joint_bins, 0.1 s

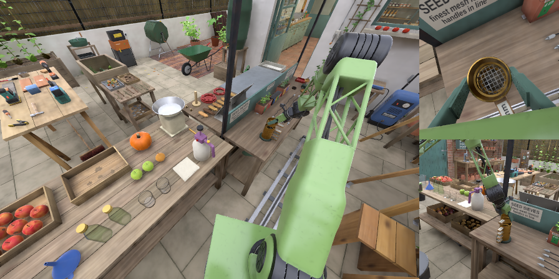R joints 12 53 98 69 33 56, 973 -71 182, 35 44 -82, 78 -63 -1, 80. Torso joints 815. Camera 17 213 915, 65 16 -74, 24 -97 0

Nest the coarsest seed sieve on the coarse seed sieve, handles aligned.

128 129 128 130 126 126 167 128
